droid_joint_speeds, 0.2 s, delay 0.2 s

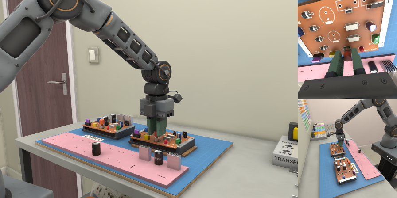R joints 23 34 93 0 54 -13, 517 -195 79, 0 0 -100, -18 -98 0, 22. Torso joints 493. Base. Camera -141 -496 306, 88 44 -17, 44 -90 -1

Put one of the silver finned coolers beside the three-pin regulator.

[0.10, -0.13, 0.10, 0.00, 0.02, 0.47, 0.76, 0.000, 0.000, 0.000, 0.00]
